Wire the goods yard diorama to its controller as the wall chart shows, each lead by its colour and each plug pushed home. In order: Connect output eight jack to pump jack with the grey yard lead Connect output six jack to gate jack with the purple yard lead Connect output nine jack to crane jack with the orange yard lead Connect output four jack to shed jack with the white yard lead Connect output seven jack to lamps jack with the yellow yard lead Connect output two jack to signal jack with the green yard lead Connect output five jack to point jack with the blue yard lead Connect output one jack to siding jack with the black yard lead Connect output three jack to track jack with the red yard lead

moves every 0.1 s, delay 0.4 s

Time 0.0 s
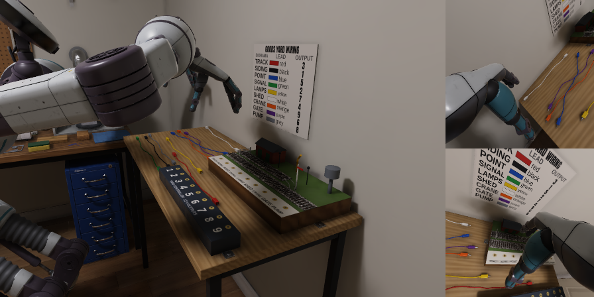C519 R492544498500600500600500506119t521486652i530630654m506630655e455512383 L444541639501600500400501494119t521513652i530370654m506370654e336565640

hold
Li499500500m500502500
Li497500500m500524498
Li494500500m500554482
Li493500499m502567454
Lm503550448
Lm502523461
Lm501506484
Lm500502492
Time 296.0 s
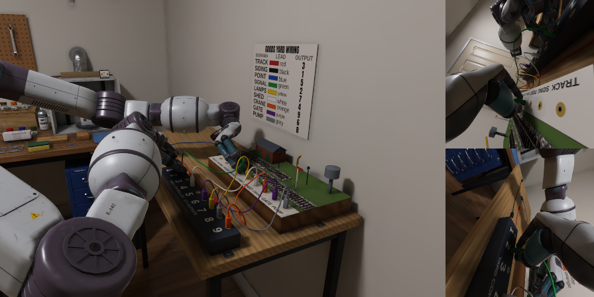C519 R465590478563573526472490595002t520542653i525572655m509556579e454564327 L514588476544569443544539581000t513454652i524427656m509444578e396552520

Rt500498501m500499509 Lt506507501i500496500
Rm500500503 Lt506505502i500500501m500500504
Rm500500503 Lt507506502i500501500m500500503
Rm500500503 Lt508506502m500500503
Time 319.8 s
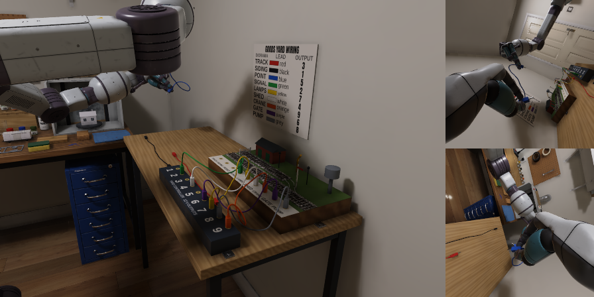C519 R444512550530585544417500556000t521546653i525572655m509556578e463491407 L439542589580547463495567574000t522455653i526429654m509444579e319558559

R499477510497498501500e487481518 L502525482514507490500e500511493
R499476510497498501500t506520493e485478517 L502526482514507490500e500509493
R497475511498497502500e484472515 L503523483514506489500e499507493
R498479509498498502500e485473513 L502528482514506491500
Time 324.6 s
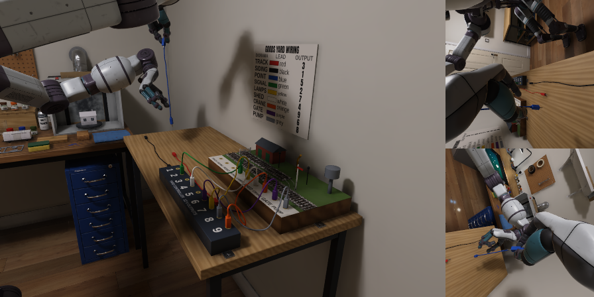C519 R441489559522590538413500549000t523546653i525572655m509556578e449471423 L433557574563574479532500595017t522469653i523416655m508446593e319548563

hold
hold
hold
hold
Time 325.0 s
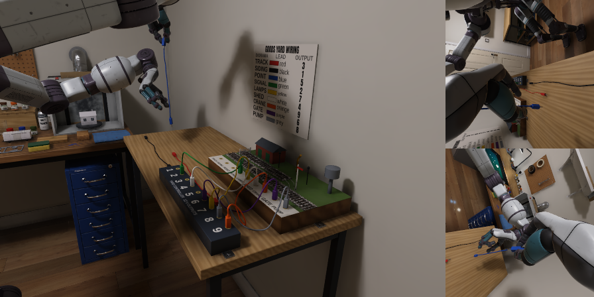C519 R441489559522590538413500549000t522546653i525572655m509556578e449471423 L433557574563574479532500595017t522469653i523416655m508446593e319548563

hold
hold
hold
L489504501501497498500
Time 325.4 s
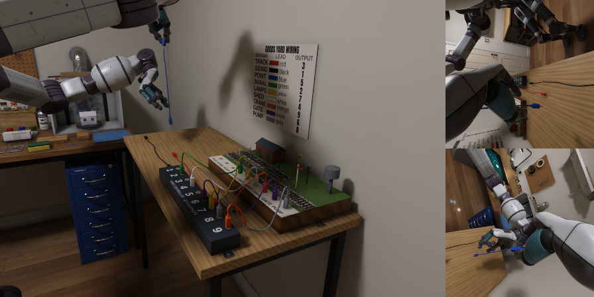C519 R441489559522590538413500549000t522546653i525572655m509556578e449471423 L433557574563574479532500595017t522469653i523416655m508446593e319548563

L480510501503493496500
L485521499504490494500
L499528496503490493500
L511527495503491494500
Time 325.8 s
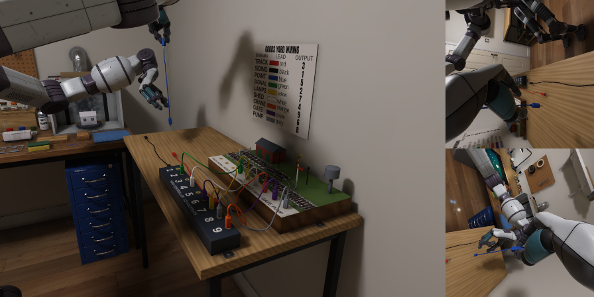C519 R442489559522590538413500549000t522546653i525572655m509556578e449471423 L432557574564574480530499595017t522469653i523416655m508446593e316548563

L518520495503493495500
L520511496502496497500
L518504496
L514500498
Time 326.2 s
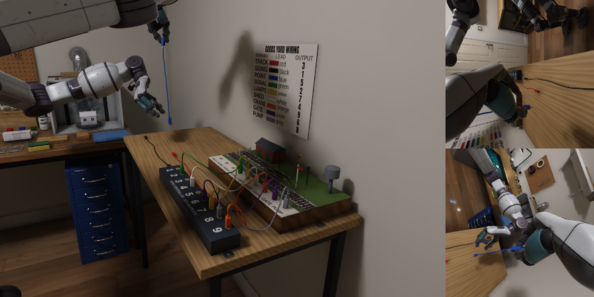C519 R441489559522590538413500549000t522546653i525572655m509556578e449471423 L430567574572569494516492598017t522469653i523416655m508446593e302553561

L511500498
L507500499
hold
hold
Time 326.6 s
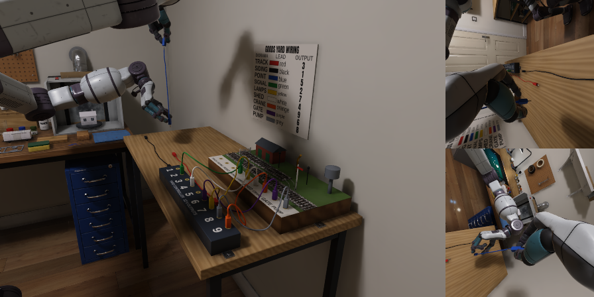C519 R442489559522590538413500549000t522546653i525572655m509556578e449471423 L438570573574567498513490599017t522469653i523416655m508446593e306556560

hold
L499500499t499496500i500503500
L499501498t500494500i501504500
Li501504500
Lt500495500i500504500
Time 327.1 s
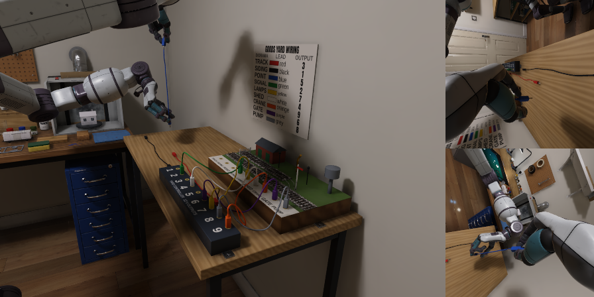C519 R441489559522590538413500549000t522546653i525572655m509556578e449471423 L440570572574567498513489599017t522469653i523416655m508446593e308556560

Lt500496500i500504500
Lt500496500i500504500
Rt505520493 Lt500495500i501505500
Lt500495500i501504500
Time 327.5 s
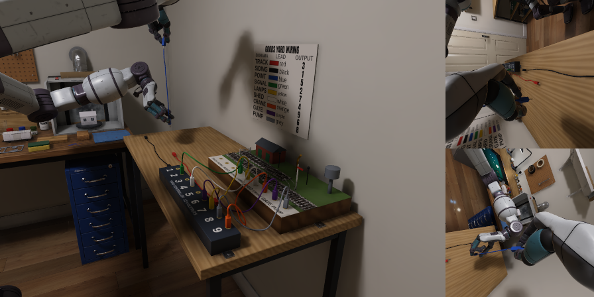C519 R441489559522590538413500549000t522546653i525572655m509556578e449471423 L440570572574567498513489599010t522463653i524420655m508446593e308556560

Lt499495500i500504500
Lt499495500i500504500
Lt500497499i500503499
Lt502489496i502511496m500500497
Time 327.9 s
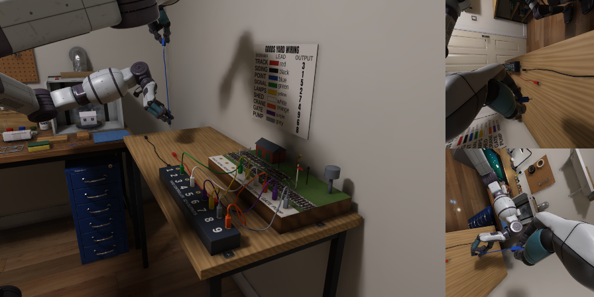C519 R441489559522590538413500549000t522546653i525572655m509556578e449471423 L440570572574567498513489599003t522458653i524425655m508446593e308556560

Lt503481493i503519493m500501496
Lt503479492i504520492
Lt503479492i504520492m500500496
Lm500500496
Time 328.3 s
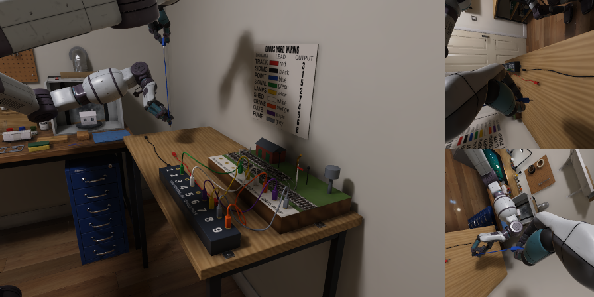C519 R441489559522590538413500549000t523546653i525572655m509556578e449471423 L440570572574567498513489599000t521456654i524427655m508446593e308556560

Li502520492m500500496
Lm500500496
R500501498 L500498500
R501508487e511499482 L504491500m500500496e505495502
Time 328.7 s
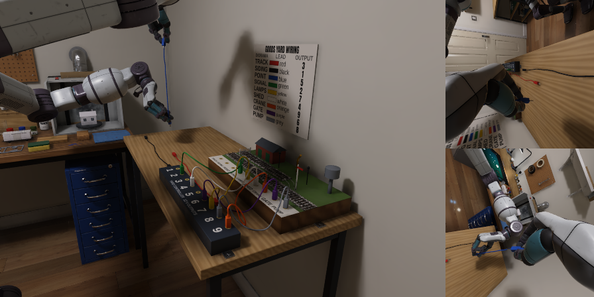C519 R441489559522590538413500549000t523546653i525572655m509556578e449471423 L440570572574567498513489599000t521454653i526428654m508446588e308556560

R503517474501501500500e522502466 L509483500500502501500e514492503
R506523461502502499500e529508454 L513476499500503501500m500499497e522491504
R507528454e530514449 L516473497499503502500e527491503
R506529453501501500500e527514447 L517471497499503502500
